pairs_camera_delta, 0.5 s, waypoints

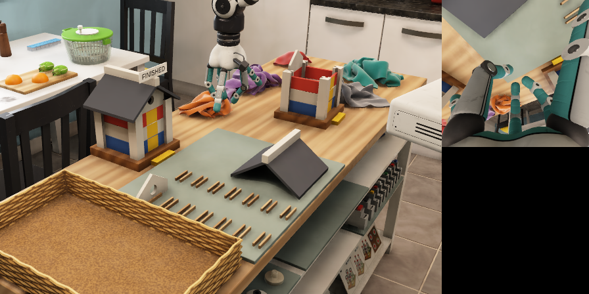R 17 -136 1429, -1 89 46, -85 -25 46, 24, tips 0 -20 147, 113 -37 129, 12 16 146, -12 16 146, -113 -37 129. Base. Camera 696, 1 -89 -45

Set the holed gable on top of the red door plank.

position x=-110 y=+99 z=-127 rotation rx=-0.4 ry=+1.1 rz=+0.5 grip=-1 thumb thumb_x=+0 thumb_y=+0 thumb_z=+0 index index_x=+0 index_y=+0 index_z=+0 middle middle_x=+0 middle_y=+0 middle_z=+0 ring ring_x=+0 ring_y=+0 ring_z=+0 little little_x=+0 little_y=+1 little_z=+1 | base forward=+0 left=+0 turn_left=+0.0
